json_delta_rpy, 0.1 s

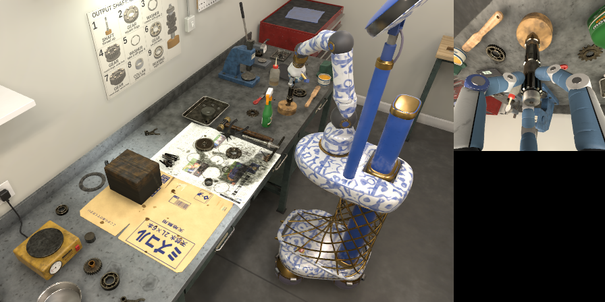R 425 -250 234, 24 -35 -91, 84 54 1, 20, tips 0 -15 142, 19 7 145, -17 7 146. Base. Camera -254 1386 1248, 42 -62 -66, -82 -57 1

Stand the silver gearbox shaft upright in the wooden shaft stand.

{"arm": {"position": {"x": 0.1, "y": 0.2, "z": 1.4}, "grip": 0.04}}
